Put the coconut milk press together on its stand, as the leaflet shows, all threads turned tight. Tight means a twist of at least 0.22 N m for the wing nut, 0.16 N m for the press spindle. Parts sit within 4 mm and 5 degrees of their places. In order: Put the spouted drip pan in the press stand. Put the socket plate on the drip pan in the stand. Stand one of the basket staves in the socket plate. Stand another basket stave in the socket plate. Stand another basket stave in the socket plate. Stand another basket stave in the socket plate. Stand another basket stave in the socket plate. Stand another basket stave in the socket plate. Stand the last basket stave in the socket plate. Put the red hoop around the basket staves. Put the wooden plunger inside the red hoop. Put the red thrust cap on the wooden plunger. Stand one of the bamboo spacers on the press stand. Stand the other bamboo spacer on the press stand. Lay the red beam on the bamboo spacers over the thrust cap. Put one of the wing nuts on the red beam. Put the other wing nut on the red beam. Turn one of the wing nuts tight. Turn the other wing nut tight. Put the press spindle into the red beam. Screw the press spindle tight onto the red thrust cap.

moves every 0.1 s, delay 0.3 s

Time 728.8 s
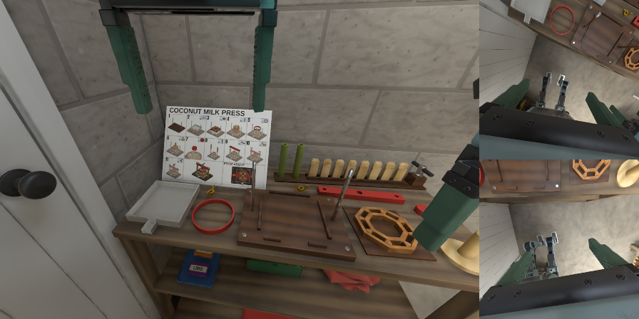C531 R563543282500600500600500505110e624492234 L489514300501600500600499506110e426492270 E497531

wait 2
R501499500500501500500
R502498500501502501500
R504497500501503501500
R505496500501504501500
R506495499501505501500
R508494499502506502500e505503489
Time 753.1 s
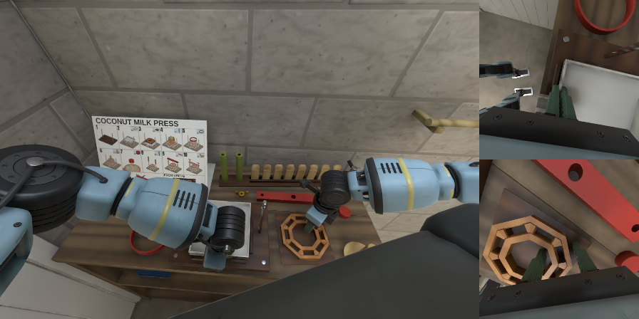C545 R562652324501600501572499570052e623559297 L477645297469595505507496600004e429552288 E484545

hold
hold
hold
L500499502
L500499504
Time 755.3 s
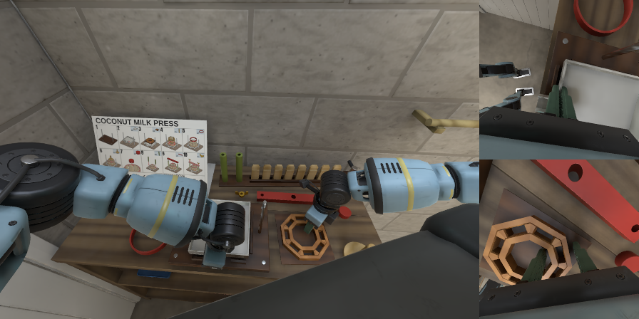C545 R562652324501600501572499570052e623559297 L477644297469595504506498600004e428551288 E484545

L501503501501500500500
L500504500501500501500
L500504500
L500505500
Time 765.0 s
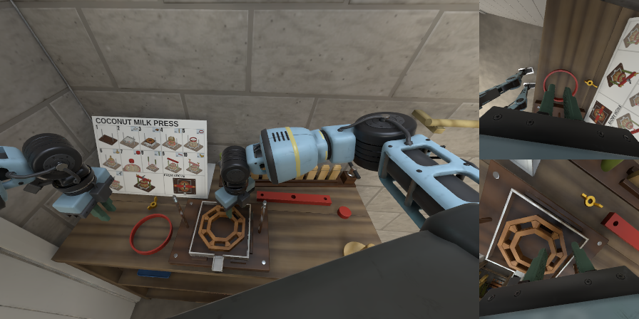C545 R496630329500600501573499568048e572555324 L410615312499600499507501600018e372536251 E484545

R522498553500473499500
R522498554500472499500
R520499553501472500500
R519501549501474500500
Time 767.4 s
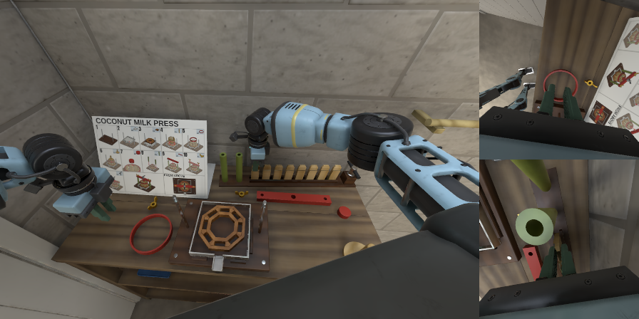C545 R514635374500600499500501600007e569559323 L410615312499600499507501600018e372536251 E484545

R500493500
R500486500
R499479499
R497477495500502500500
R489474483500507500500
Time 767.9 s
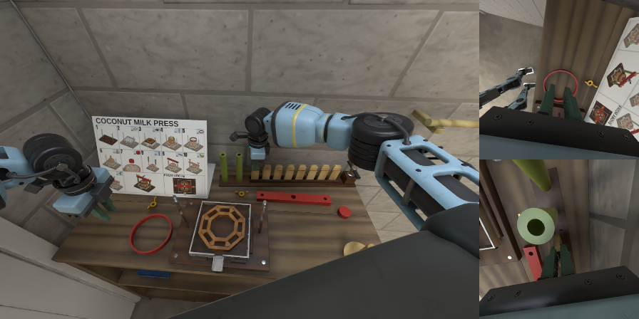C545 R514633373500600499500501600007e570558324 L410615312499600499507501600018e372536251 E484545

R481474469500512500500e507483501
R475483458500516500500e503486501
R471492451499518500500
R469497450499519500500
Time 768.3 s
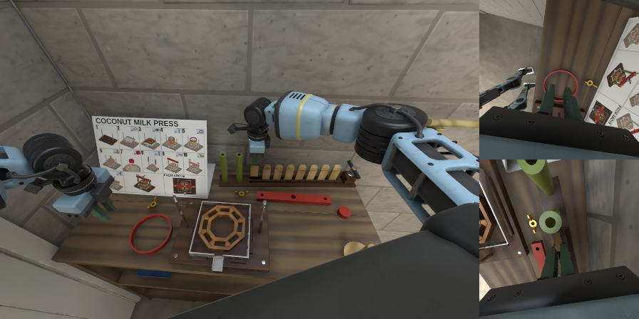C545 R511622368500600500507500600007e573552324 L410615312499600499507501600018e372536251 E484545

R468498450499520500500
R469498450499520500500
R469498449500519500500e479498502
R469498449500519500500e475497501
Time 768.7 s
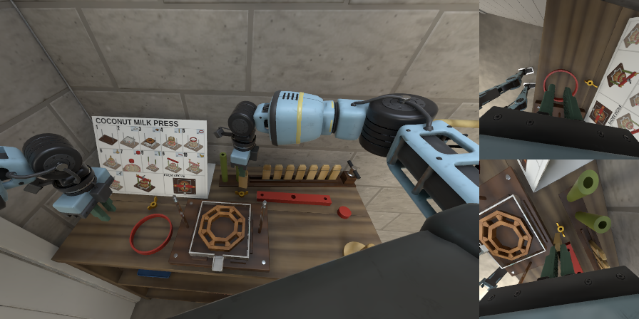C545 R498618348500600501534499594007e570550324 L410615312499600499507501600018e372536251 E484545

R470498451499520500500e472500500
R470498453499519501500e471501499
R474502456500517500500
R482508470500512500500
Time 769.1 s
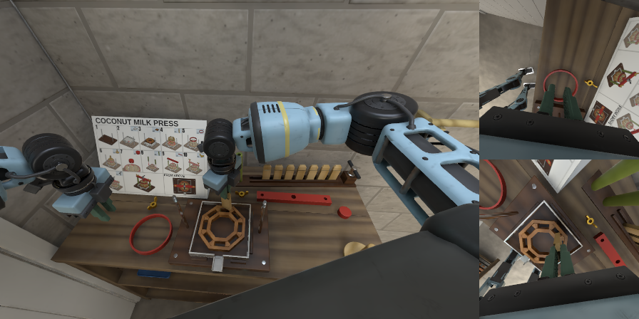C545 R483617323501600501562499578007e559549325 L410615312499600499507501600018e372536251 E484545

R491513485500507500500
R497510494
hold
hold
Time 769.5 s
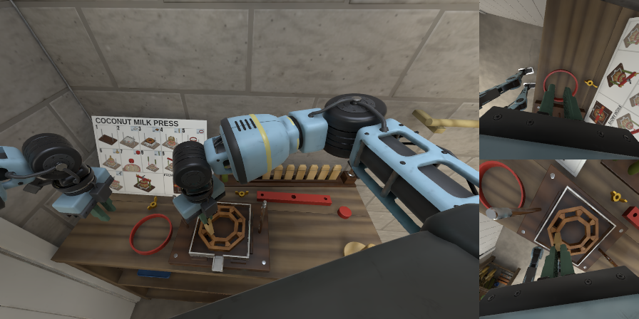C545 R475619310501600501575499566007e550552324 L410615312499600499507501600018e372536251 E484545

hold
R500502501
R500504501
R500505500499500501500
R499505500
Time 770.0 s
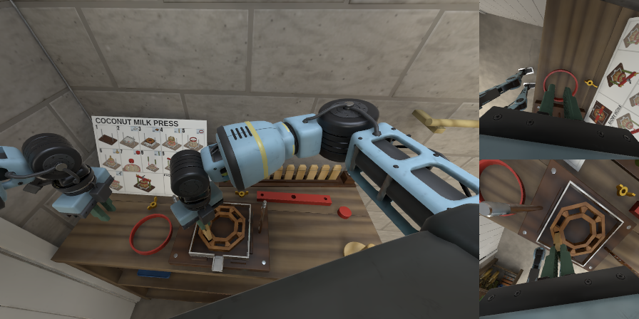C545 R475621309501600501576499565007e549552323 L410615312499600499507501600018e372536251 E484545

R500505500
R500505500
R500504500
R500505500
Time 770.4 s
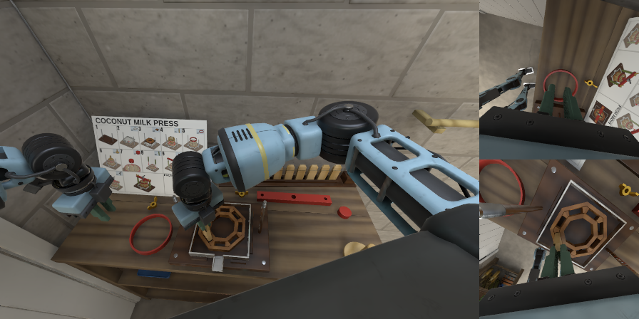C545 R474623309500600500576500565007e550554323 L410615312499600499507501600018e372536251 E484545

R500505500
R500505500
R500504500
R500505500
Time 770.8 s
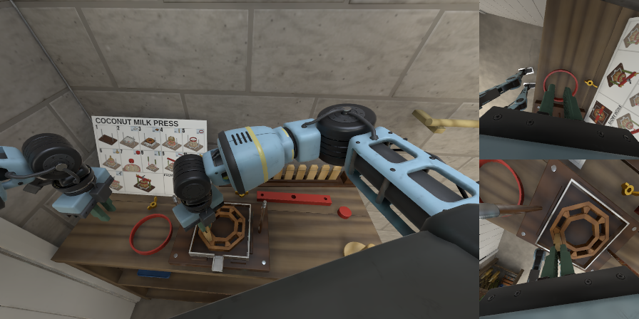C545 R474625309500600500576500565007e550555323 L410615312499600499507501600018e372536251 E484545

R500504500
hold
hold
R500500500
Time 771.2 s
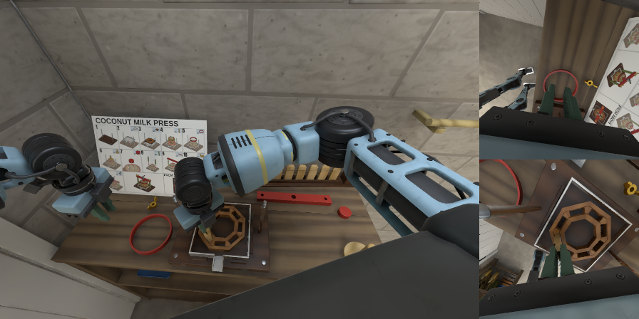C545 R474627309500600500576500565007e549556323 L410615312499600499507501600018e372536251 E484545

hold
hold
hold
R500500500500500500515
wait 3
R500498500
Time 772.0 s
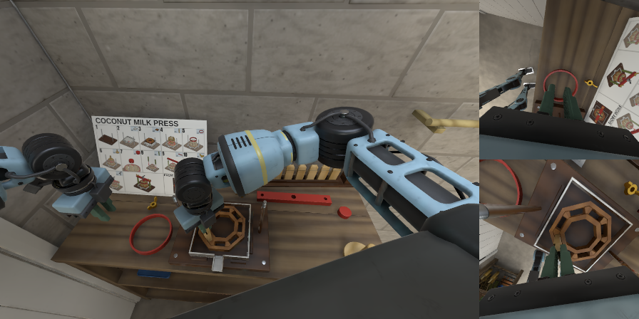C545 R474627309500600500576500565019e549556323 L410615312499600499507501600018e372536251 E484545

R500492500
R501486501500499500500
R504483505500498500500
R511484513500495500504
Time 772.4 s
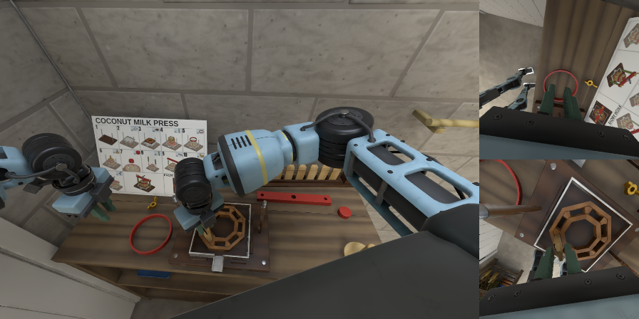C545 R474626309500600500576500565022e550556323 L410615312499600499507501600018e372536251 E484545

R522491528500490500500
R532498540500485500500
R537501546500483500500
R538502548500482500500e534495499
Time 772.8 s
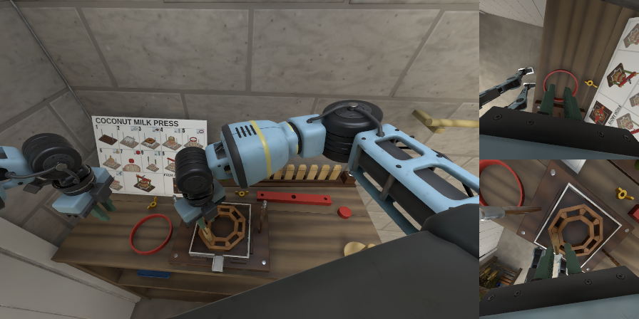C545 R478620313500600500572500569026e556552324 L410615312499600499507501600018e372536251 E484545

R538503548500481500500e531495498
R538503548501481500500e528497497
R538503548501481499500
R538502549501481499500
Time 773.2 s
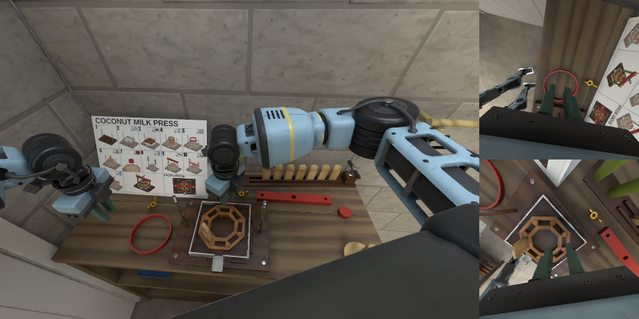C545 R494620334500600499552501586026e571550324 L410615312499600499507501600018e372536251 E484545

R538503548500482500500
R538503548500482500500
R536504546501482500500
R531508538501485500500e501502500
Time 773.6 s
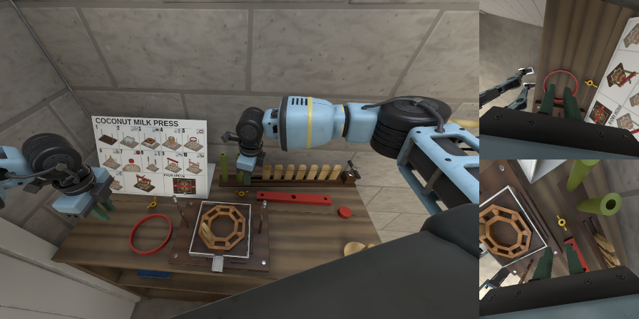C545 R511621355500600499526500597026e580551323 L410615312499600499507501600018e372536251 E484545

R519515523501491499500
R507516510501496499500
R501510502
hold
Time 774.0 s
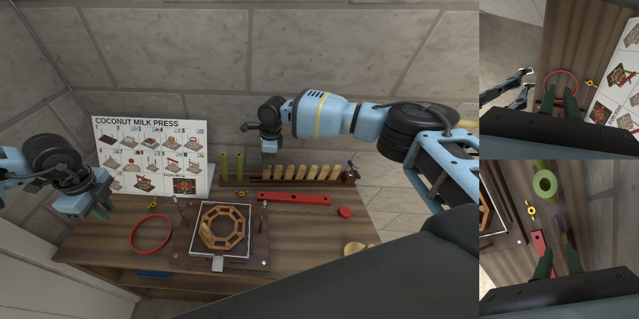C545 R525624372500600499503501600026e581553322 L410615312499600499507501600018e372536251 E484545

hold
hold
R499507500500499501500
R499513500
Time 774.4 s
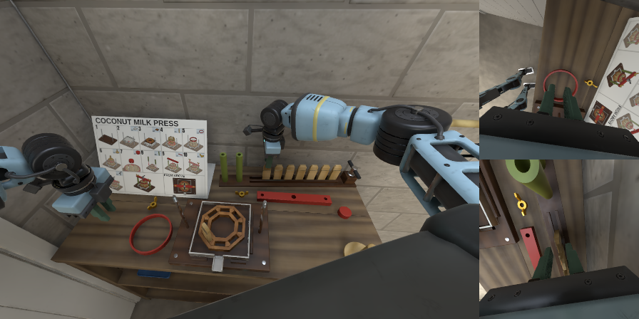C545 R526628374501600500501500600026e581554322 L410614312499600499507501600018e372536251 E484545

R500515499500499500500
R500513500
R500509500
hold
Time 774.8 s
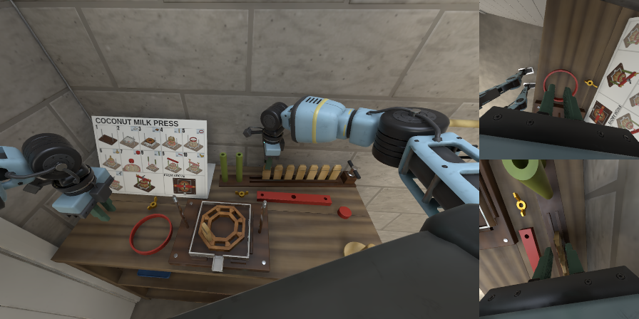C545 R526631373500600499500501600026e580557322 L410615312499600499507501600018e372536251 E484545

R500500500
R500500500500500500474
hold
hold
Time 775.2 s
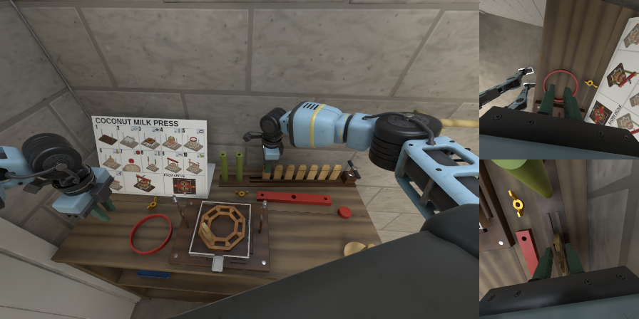C545 R526634373500600500500500600026e580558322 L410615312499600499507501600018e372536251 E484545

hold
hold
hold
R500493500
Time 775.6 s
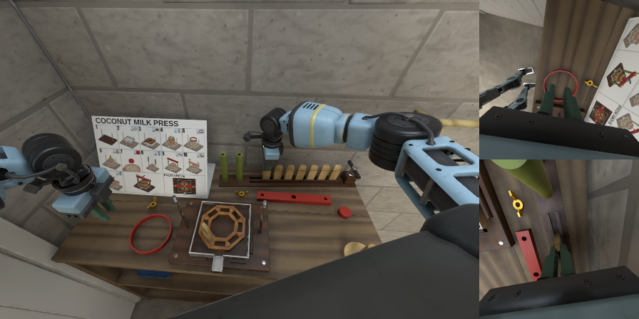C545 R526634373500600500500500600007e580558322 L410615312499600499507501600018e372536251 E484545

R500485499
R498478498
R495476493
R486476478500501500500e507485500
R478480462e507485499
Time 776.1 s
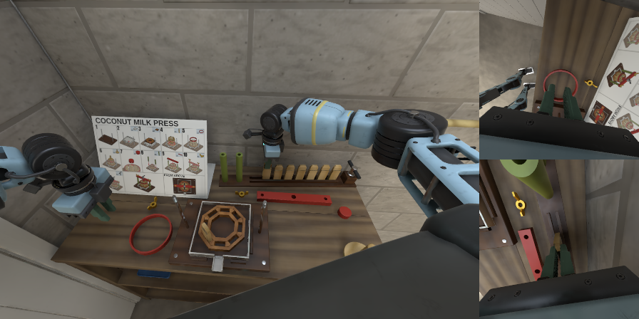C545 R525629373500600500500500600007e581555322 L410615312499600499507501600018e372536251 E484545

R472487452500501500500e503490500
R469493449499502500500e497495501
R468498446e492499502
R468496448499502500500e487498503
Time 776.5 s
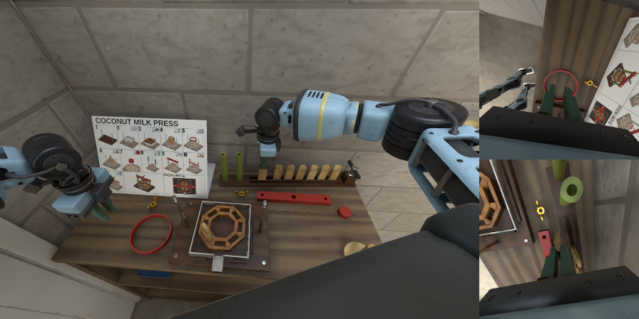C545 R515620356500600501502499600007e584550322 L410615312499600499507501600018e372536251 E484545

R468497448e483499504
R468497447500502500500e478500504
R468496448e474499504
R469496449499502500500e470500504
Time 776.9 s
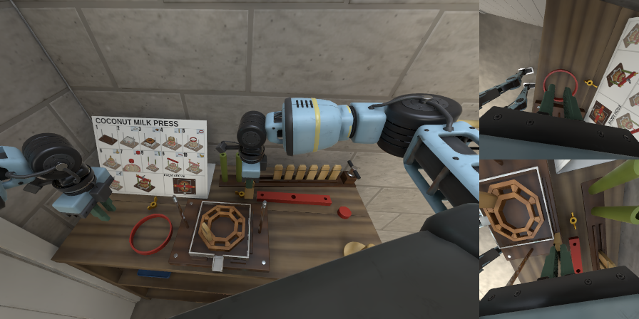C545 R503619336500600500504499600007e578549323 L410615312499600499507501600018e372536251 E484545

R471498449e467502503
R473499455500501500500
R481506468500501500500
R490514482
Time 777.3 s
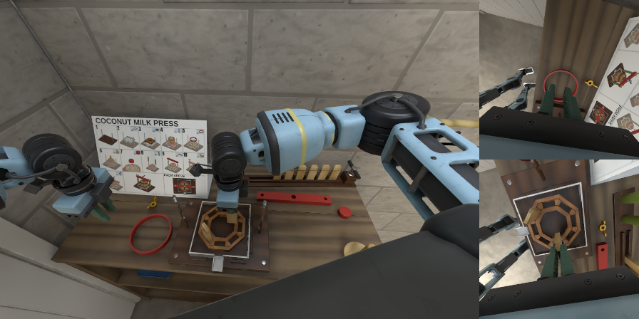C545 R490617313500600501507499600007e565549325 L410615312499600499507501600018e372536251 E484545

R496511494
hold
R500500500
hold
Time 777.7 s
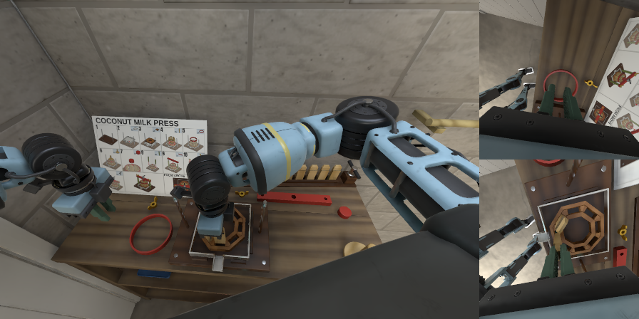C545 R484621304501600501508499600007e557552324 L410615312499600499507501600018e372536251 E484545

hold
R500502501
R499504501
R499505500
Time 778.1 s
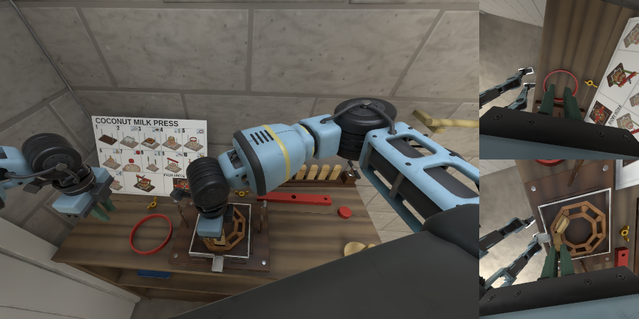C545 R484621304500600501508499600007e557552324 L410615312499600499507501600018e372536251 E484545

R500504499
R500504499500501500500
R500505500
R500505500
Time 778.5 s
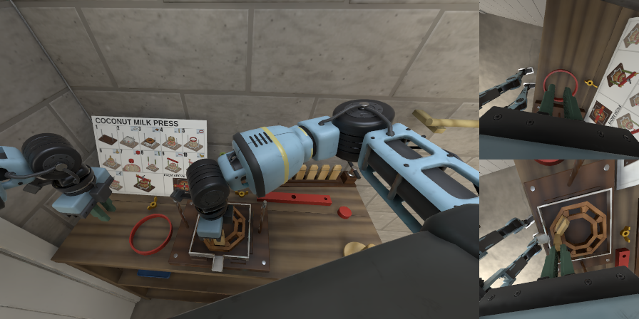C545 R484623304500600501508499600007e557553324 L410615312499600499507501600018e372536251 E484545

R500505500
R500505500
R500505500
R500504501
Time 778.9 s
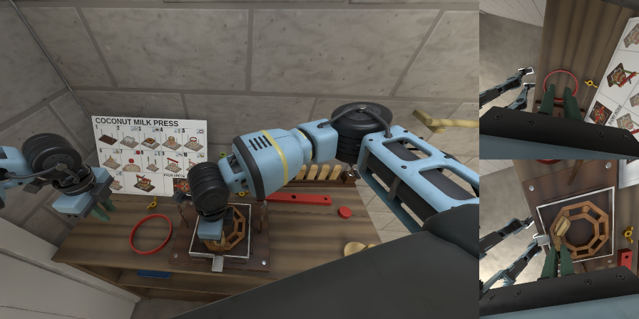C545 R484625304500600501508499600007e557555324 L410615312499600499507501600018e372536251 E484545

R500504501
R500503500
hold
hold
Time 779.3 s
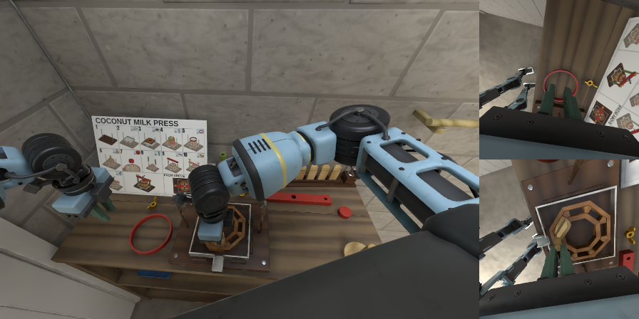C545 R484627304500600501508499600007e557556324 L410615312499600499507501600018e372536251 E484545

R501501500500500500515
hold
hold
hold
R500496500
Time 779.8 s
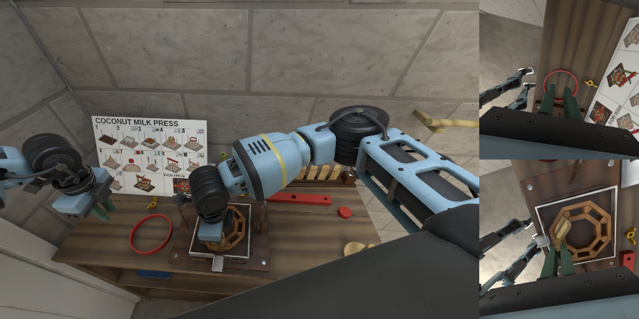C545 R484627304500600501508499600021e557556324 L410615312499600499507501600018e372536251 E484545

R499490500
R501485501
R503482504
R510484513500499501504e515487501
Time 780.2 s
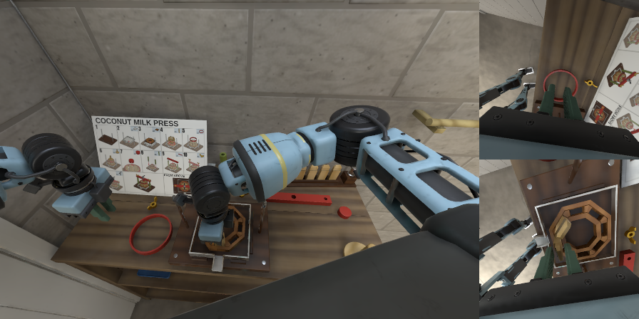C545 R484626304500600501508499600022e557555324 L410615312499600499507501600018e372536251 E484545

R521491527e527489501
R529496538499499500500
R534499544
R535499547500498500500
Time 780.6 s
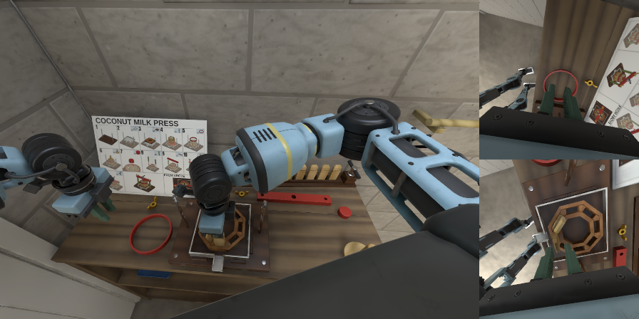C545 R487619308500600501508499600026e564550325 L410615312499600499507501600018e372536251 E484545

R536501546
R536501546501499500500e529496493
R536500547501499500500
R536499547501498500500
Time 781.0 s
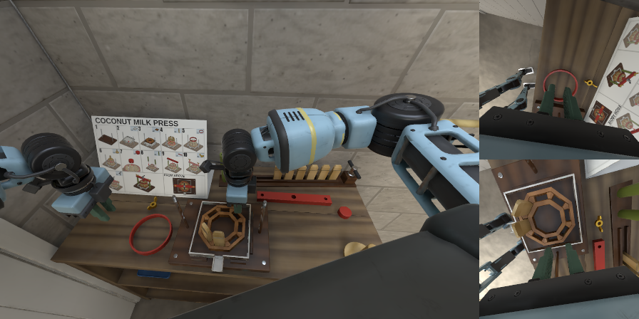C545 R502619327500600500505500600026e580550323 L410614312499600499507501600018e372536251 E484545

R536501546
R535500547500499499500
R536500547500499499500
R534504545501498500500e504500499
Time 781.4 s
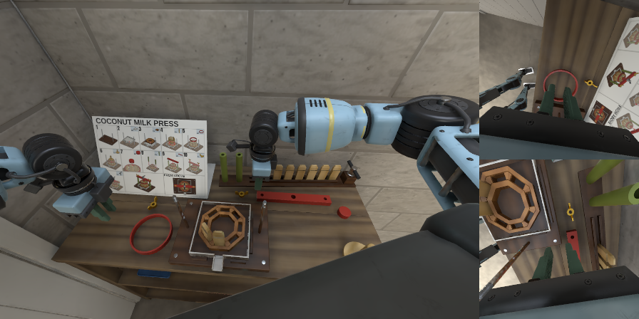C545 R517619348500600500503500600026e590549320 L410615312499600499507501600018e372536251 E484545

R531511541
R523517531
R512521516
R503517504
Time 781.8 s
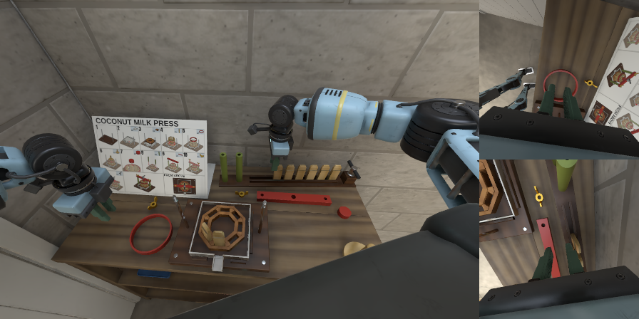C545 R533620368500600500501500600026e591550319 L410615312499600499507501600018e372536251 E484545

R500508500
hold
hold
R499507499500499499500
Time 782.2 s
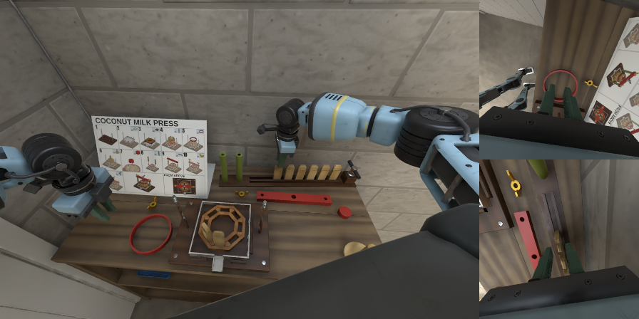C545 R537628374500600500501500600026e590554320 L410615312499600499507501600018e372536251 E484545

R499513499
R500515500500499500500
R500514500500499500500
R500508500
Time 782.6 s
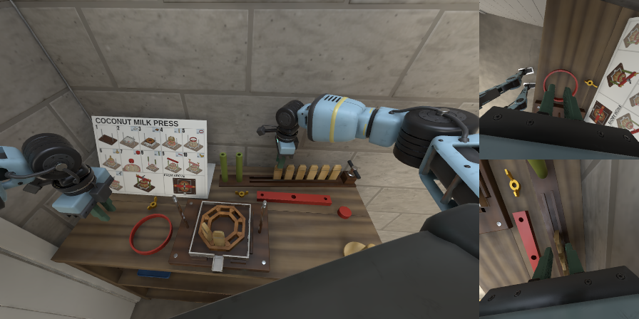C545 R537630373501600500500500600026e589555320 L410615312499600499507501600018e372536251 E484545

R500503500
R500500500
R500500500500500500474
R500500500
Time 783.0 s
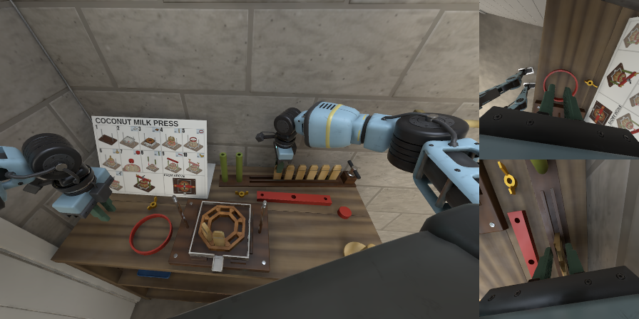C545 R537634374501600500499500600026e588557320 L410615312499600499507501600018e372536251 E484545

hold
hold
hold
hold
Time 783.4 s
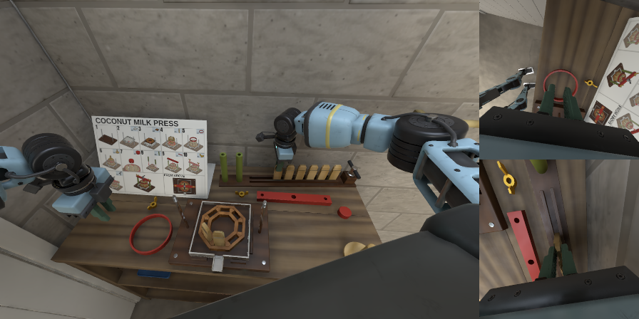C545 R537634374501600500499500600007e588557320 L410615312499600499507501600018e372536251 E484545

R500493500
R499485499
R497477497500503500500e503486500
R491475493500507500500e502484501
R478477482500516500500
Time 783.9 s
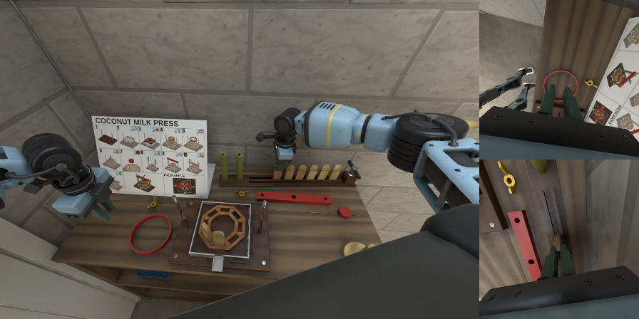C545 R537631373501600500499500600007e589556320 L410615312499600499507501600018e372536251 E484545

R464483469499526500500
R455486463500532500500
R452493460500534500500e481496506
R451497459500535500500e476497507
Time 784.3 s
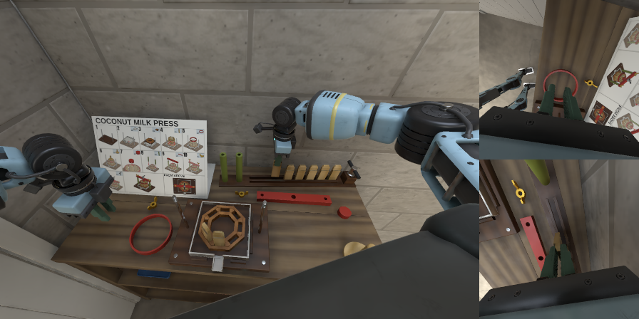C545 R530623367501600500517500598007e588550320 L410615312499600499507501600018e372536251 E484545

R451497460499536501500e472498506
R452497459499536501500e469500506
R452496459500536500500e465500505
R452497459500536500500e461502504
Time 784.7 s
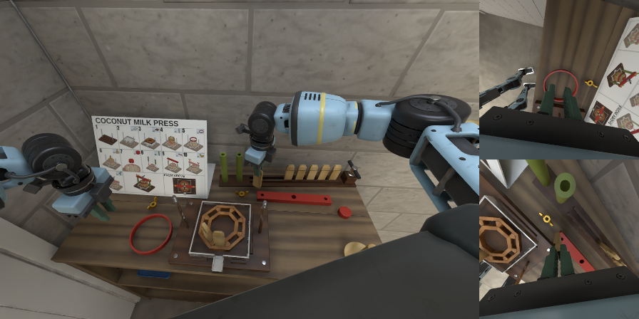C545 R509619350501600501563499578007e578549323 L410614312499600499507501600018e372536251 E484545

R451495461500536501500e459500501
R453497462500534501500e458502499
R457499465500532500500e459503497
R470507474500523500500e470506497
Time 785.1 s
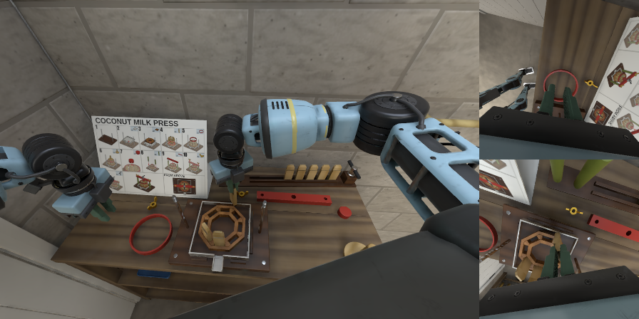C545 R488618332501600501594499534007e562549325 L410615312499600499507501600018e372536251 E484545

R484513486500513501500
R494511495
hold
R500500500500500500500
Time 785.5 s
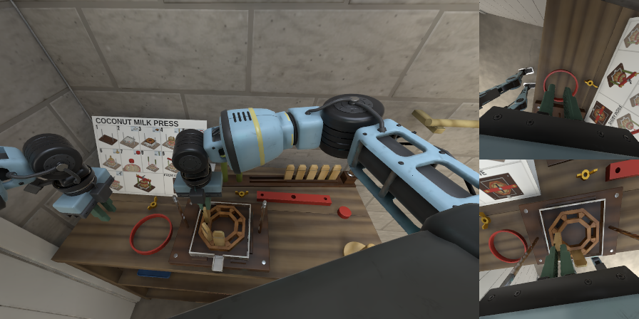C545 R473619319501600501600499495007e548552323 L410615312499600499507501600018e372536251 E484545

hold
hold
R501502501
R501504501
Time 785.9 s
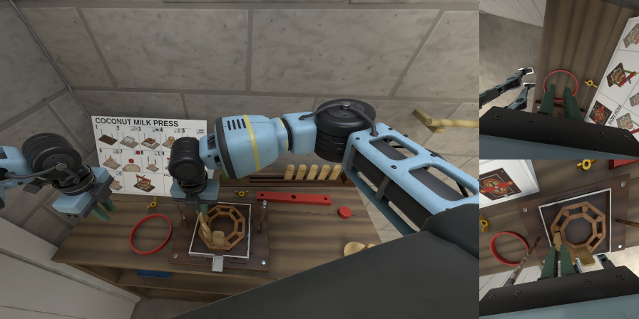C545 R472621318500600500600500492007e548552323 L410615312499600499507501600018e372536251 E484545

R500506500499500500500
R500506500
R500506500
R500506500
